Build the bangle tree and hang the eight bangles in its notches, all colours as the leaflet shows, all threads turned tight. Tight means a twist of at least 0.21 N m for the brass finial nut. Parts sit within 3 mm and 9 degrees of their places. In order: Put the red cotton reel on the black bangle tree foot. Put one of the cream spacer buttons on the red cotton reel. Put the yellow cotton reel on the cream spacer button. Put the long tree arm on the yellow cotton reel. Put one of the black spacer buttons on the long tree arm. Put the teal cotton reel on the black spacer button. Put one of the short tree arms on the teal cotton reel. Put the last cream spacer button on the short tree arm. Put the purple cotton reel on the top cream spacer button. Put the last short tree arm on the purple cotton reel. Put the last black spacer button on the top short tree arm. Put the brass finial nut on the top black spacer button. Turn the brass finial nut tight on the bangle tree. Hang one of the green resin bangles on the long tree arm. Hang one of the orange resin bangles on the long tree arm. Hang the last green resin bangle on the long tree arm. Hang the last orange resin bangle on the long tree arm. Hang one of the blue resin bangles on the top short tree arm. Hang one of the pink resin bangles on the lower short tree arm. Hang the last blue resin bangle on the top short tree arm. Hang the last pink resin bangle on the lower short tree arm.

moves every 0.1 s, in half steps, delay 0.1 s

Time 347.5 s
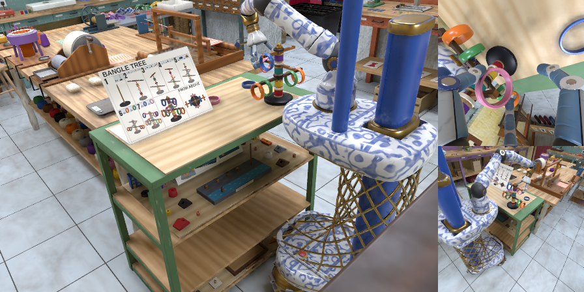C531 R540639659524591466544521587088t500445646i550529647m461519647e538563603

hold
R498506499
R498512499
R501514498493502495500
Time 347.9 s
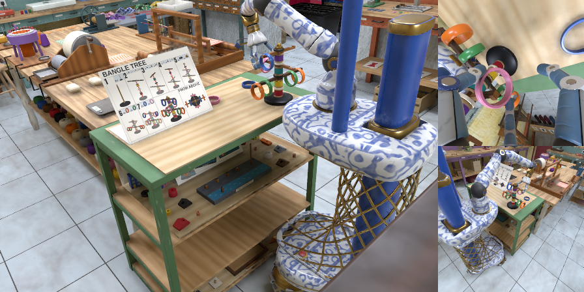C531 R540640659524591466544521587088t500445646i550529647m461519647e538563602

R504512495485502488500
R506512496483500488500
R504510495485500488500
hold
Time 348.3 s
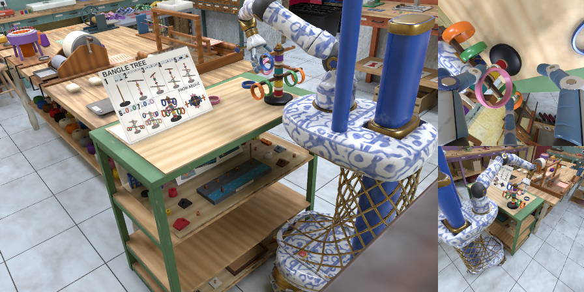C531 R541642658530585457546526585088t500445646i550529647m461519647e537569606

R501502498496500499500
hold
hold
hold
Rt500507500m499504500
